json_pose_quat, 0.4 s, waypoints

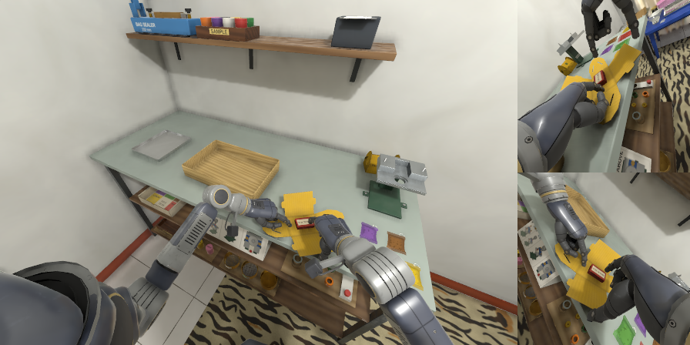R 434 -67 863, 24 11 -96, 88 39 27, 61, tips 15 -5 124, 15 99 125, 6 43 74, -10 40 67, -21 39 60. L 485 75 792, 10 -24 -97, -39 88 -26, 0, tips 32 -78 94, 29 -111 121, 5 -40 64, -10 -38 59, -22 -37 55. Base. Camera 113 22 1371, 73 19 -66, 25 -97 0
{"right": {"position": [0.434, -0.067, 0.863], "rotation": [0.074, 0.542, 0.829, 0.112], "gripper": 0.061, "thumb": [0.015, -0.005, 0.124], "index": [0.015, 0.099, 0.125], "middle": [0.006, 0.043, 0.074], "ring": [-0.010, 0.040, 0.067], "little": [-0.021, 0.039, 0.060]}, "left": {"position": [0.485, 0.075, 0.792], "rotation": [0.026, -0.206, 0.970, -0.127], "gripper": 0.000, "thumb": [0.032, -0.078, 0.094], "index": [0.029, -0.111, 0.121], "middle": [0.005, -0.040, 0.064], "ring": [-0.010, -0.038, 0.059], "little": [-0.022, -0.037, 0.055]}, "base": [0.000, 0.000, 0.000]}

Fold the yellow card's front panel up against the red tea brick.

{"right": {"position": [0.435, -0.066, 0.859], "rotation": [0.073, 0.542, 0.830, 0.110], "gripper": 0.068, "thumb": [0.015, -0.011, 0.123], "index": [0.015, 0.105, 0.124], "middle": [0.006, 0.043, 0.075]}, "left": {"position": [0.484, 0.075, 0.789], "rotation": [0.025, -0.205, 0.971, -0.119], "index": [0.028, -0.104, 0.124], "middle": [0.005, -0.040, 0.065], "ring": [-0.010, -0.037, 0.058]}}
